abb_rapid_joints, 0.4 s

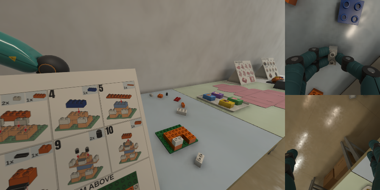R joints 74 107 -64 113 106 -85 -57, 352 -443 248, -1 0 -100, 14 99 0, 126, tips 0 -75 146, 12 74 147, -12 74 147. L joints 67 86 -87 115 -101 60 -58, 357 374 26, 0 3 -100, -27 -96 -3, 9, tips 0 13 144, 12 -13 146, -12 -13 146. Torso joints 482. Base. Head 22 22. Camera 194 34 294, 86 34 -38, 37 -93 0
T_ROB_R: MoveAbsJ [73.8,106.8,-63.8,113.0,106.3,-84.8,-56.8], vmax, fine, tool0;
T_ROB_R: g_MoveTo 126.1;
T_ROB_R: Set_thumb [0.0,-74.9,145.6];
T_ROB_R: Set_index [11.5,73.7,146.7];
T_ROB_R: Set_middle [-11.5,73.7,146.7];
T_ROB_L: MoveAbsJ [66.9,85.6,-86.8,115.0,-101.2,60.3,-57.9], vmax, fine, tool0;
T_ROB_L: g_MoveTo 8.9;
T_ROB_L: Set_thumb [0.0,13.0,144.3];
T_ROB_L: Set_index [11.5,-12.9,146.0];
T_ROB_L: Set_middle [-11.5,-13.1,146.2];
Set_torso [481.9];
Set_base [0.0,0.0,0.0];
Set_head [21.5,22.4];

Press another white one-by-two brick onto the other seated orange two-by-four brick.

T_ROB_R: MoveAbsJ [73.8,106.7,-63.8,112.9,106.2,-84.9,-56.8], vmax, fine, tool0;
T_ROB_R: Set_index [11.5,73.6,146.8];
T_ROB_R: Set_middle [-11.5,73.6,146.8];
T_ROB_L: MoveAbsJ [73.3,81.2,-82.8,113.2,-96.7,68.3,-58.5], vmax, fine, tool0;
T_ROB_L: g_MoveTo 0.0;
T_ROB_L: Set_thumb [0.0,-17.5,125.2];
T_ROB_L: Set_index [11.5,11.5,133.3];
T_ROB_L: Set_middle [-11.5,11.8,133.4];
Set_base [0.1,0.0,0.0];
